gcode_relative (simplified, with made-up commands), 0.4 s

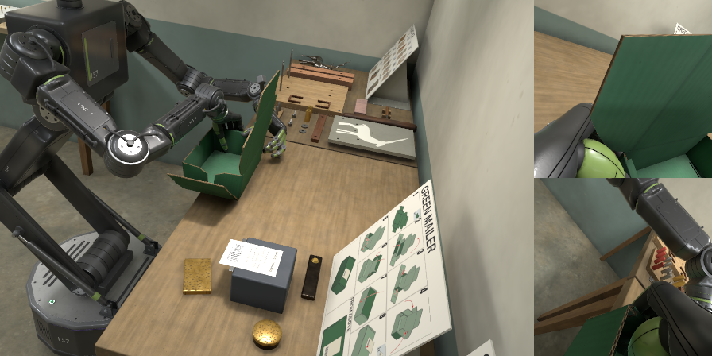R 440 106 847, 25 3 -97, -6 100 1, 3, tips 17 27 124, 22 46 124, 4 45 124, -12 54 120, -28 88 110. L 565 78 879, -16 -87 -46, -99 13 10, 58, tips 38 20 119, 21 -54 126, 5 -51 127, -12 -76 122, -27 -89 109. Base. Camera 776 -1059 1507, -14 83 -54, 97 23 10

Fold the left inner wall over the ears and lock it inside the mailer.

T1 G91 G1 X0.0 Y0.0 Z0.0 A0.0 B0.0 C0.0 S0.0
T1 M100 (index) 0.4 1.6 1.4
T2 G91 G1 X-0.4 Y0.3 Z-1.7 A0.1 B-0.5 C0.3 S43.1
